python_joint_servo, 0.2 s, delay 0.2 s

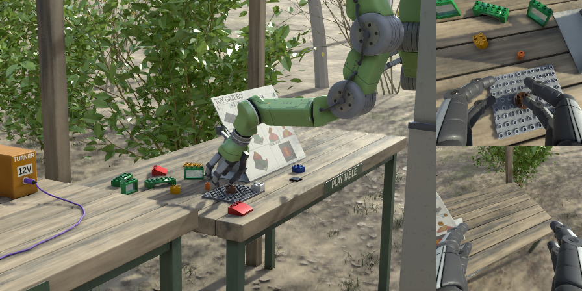R joints 78 -10 39 92 78 -105 75, 354 -619 339, 78 -26 -58, -31 -95 1, 126, tips 18 -74 147, 18 74 147, -18 74 147, -18 -74 147. L joints 2 -27 35 76 23 -63 96, 491 189 59, 51 -7 -86, -12 -99 0, 45, tips 18 30 146, 18 -30 147, -18 -30 147, -18 30 147. Torso joints 784. Base. Camera -768 1722 585, 62 -75 -21, -77 -64 0
right.servo_j([1.353, -0.172, 0.680, 1.614, 1.355, -1.829, 1.310])
right.gripper.move(0.126)
right.move_thumb(0.018, -0.074, 0.147)
right.move_index(0.018, 0.074, 0.147)
right.move_middle(-0.018, 0.074, 0.147)
right.move_ring(-0.018, -0.074, 0.147)
left.servo_j([0.031, -0.477, 0.619, 1.334, 0.402, -1.105, 1.680])
left.gripper.move(0.045)
left.move_thumb(0.018, 0.030, 0.146)
left.move_index(0.018, -0.030, 0.147)
left.move_middle(-0.018, -0.030, 0.147)
left.move_ring(-0.018, 0.030, 0.147)
torso.move(0.784)
base.move(0.000, 0.000, 0.000)

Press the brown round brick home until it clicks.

right.servo_j([1.351, -0.172, 0.680, 1.615, 1.353, -1.828, 1.310])
left.servo_j([0.043, -0.448, 0.578, 1.288, 0.391, -1.039, 1.638])
left.gripper.move(0.044)
left.move_thumb(0.018, 0.031, 0.146)
left.move_middle(-0.018, -0.030, 0.146)
left.move_ring(-0.018, 0.030, 0.146)
